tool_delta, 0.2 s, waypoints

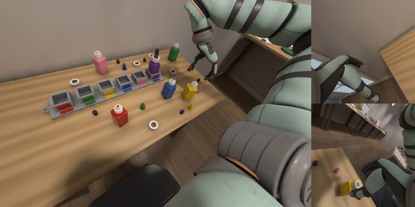R 226 260 345, 0 100 0, 77 0 -64, 56, tips 13 5 105, 18 74 106, 4 74 105. L -488 122 -44, 0 100 0, 77 0 -64, 81, tips 13 10 103, 18 -89 104, 3 -90 105. Base. Camera 406, 14 83 55, 99 -17 0

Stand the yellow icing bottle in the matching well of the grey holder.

R495504502500500519501t500500500i500500500m500500500 L500500500 B500500500
